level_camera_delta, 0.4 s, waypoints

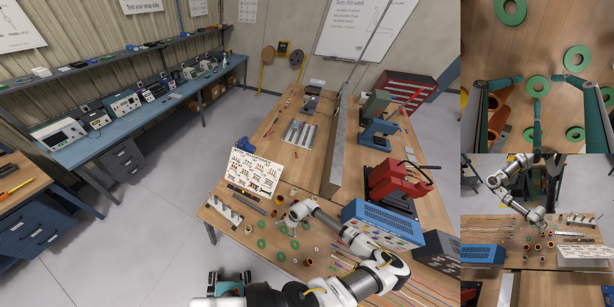R 367 1120 344, 0 100 0, -63 0 -78, 70, tips 0 -41 200, 36 21 200, -36 21 200. Base. Camera 1137, 0 73 68, 100 1 0

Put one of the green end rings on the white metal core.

R500508500500501501501t500499500i500500500m500500500 B500500500
